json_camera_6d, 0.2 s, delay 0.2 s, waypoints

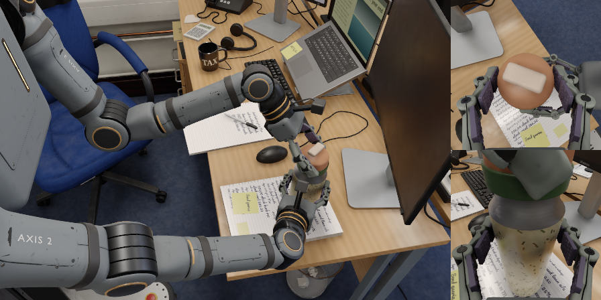R 203 76 879, 39 -53 75, 92 29 -28, 75. L 206 20 819, 62 68 39, -37 69 -62, 70. Camera 872, -1 -67 -74
{"right": {"position": [0.203, 0.076, 0.879], "rotation": [0.069, -0.801, -0.595, 0.917, 0.286, -0.279], "gripper": 0.075}, "left": {"position": [0.206, 0.020, 0.819], "rotation": [0.692, -0.241, -0.681, -0.373, 0.688, -0.623], "gripper": 0.070}}

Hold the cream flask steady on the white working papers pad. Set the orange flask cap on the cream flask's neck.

{"right": {"position": [0.203, 0.075, 0.879], "rotation": [0.069, -0.801, -0.594, 0.917, 0.286, -0.280], "gripper": 0.066}, "left": {"position": [0.206, 0.024, 0.824], "rotation": [0.692, -0.241, -0.681, -0.373, 0.688, -0.623], "gripper": 0.061}}
